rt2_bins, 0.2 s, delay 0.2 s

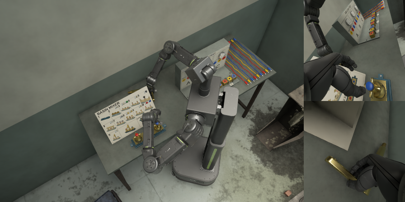R 471 -237 19, -34 -27 -90, 85 32 -41, 13, tips 13 25 105, 19 49 105, 5 51 105, -9 36 47, -18 35 43. L 334 65 198, -1 -1 -100, 6 100 -1, 50, tips 13 -8 104, 20 -70 105, 6 -71 106, -9 -33 55, -18 -33 50. Base. Camera 57 791 1692, 20 -49 -85, -96 -26 -8

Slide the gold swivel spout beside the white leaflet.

0 112 136 129 127 129 115 255 128 128 128 128 128 128 128 128 128 128 128 128 128 128 128 128 128 128 128 128 128 96 128 128 128 128 128 128 128 128 128 128 128 128 128 128 128 128 128 128
